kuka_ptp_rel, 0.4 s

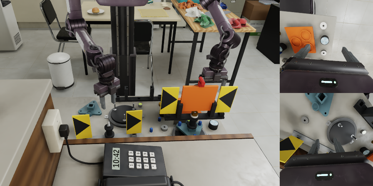R joints -6 3 -23 93 -15 -87 -3, 379 -71 122, 0 0 -100, -67 74 1, 48. L joints -31 50 10 93 -64 -35 70, 265 453 113, 0 0 -100, 0 100 0, 110. Torso joints 931. Base. Camera 1193 -2 764, -81 7 -58, 7 100 3

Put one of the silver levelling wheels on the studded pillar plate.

R: PTP_REL {A1 -0.56, A2 2.66, A3 7.49, A4 -3.60, A5 -10.60, A6 5.54, A7 -13.33}
